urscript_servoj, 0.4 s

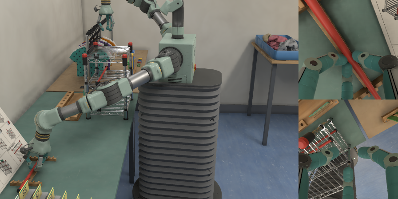R joints 136 41 -123 64 -109 133 -66, 520 -379 453, 0 0 -100, -82 -57 0, 36, tips 0 -26 147, 22 13 147, -23 13 147. L joints 73 57 -94 38 -93 64 -34, 562 639 25, 29 3 -96, 95 12 29, 7, tips 0 16 146, 6 -7 143, -7 -7 143. Torso joints 278. Base. Camera -152 1899 850, 16 -92 -35, -99 -17 0
servoj([2.3807, 0.7086, -2.1399, 1.1174, -1.8970, 2.3156, -1.1535]) # right
rq_move(190) # right
set_thumb([0.000, -0.026, 0.147]) # right
set_index([0.022, 0.013, 0.147]) # right
set_middle([-0.023, 0.013, 0.147]) # right
servoj([1.2751, 1.0014, -1.6384, 0.6564, -1.6297, 1.1251, -0.5902]) # left
rq_move(242) # left
set_thumb([0.000, 0.016, 0.146]) # left
set_index([0.006, -0.007, 0.143]) # left
set_middle([-0.007, -0.007, 0.143]) # left
set_torso([0.278])
set_base([0.000, 0.000, 0.0000])

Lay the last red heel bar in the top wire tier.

servoj([2.3818, 0.7097, -2.1398, 1.1192, -1.8971, 2.3157, -1.1528]) # right
set_index([0.023, 0.013, 0.147]) # right
servoj([1.3602, 1.0540, -1.6696, 0.7550, -1.6900, 1.1809, -0.5429]) # left
rq_move(255) # left
set_thumb([0.000, 0.006, 0.141]) # left
set_index([0.001, -0.001, 0.140]) # left
set_middle([-0.003, -0.001, 0.139]) # left
set_base([0.000, 0.000, -0.0001])
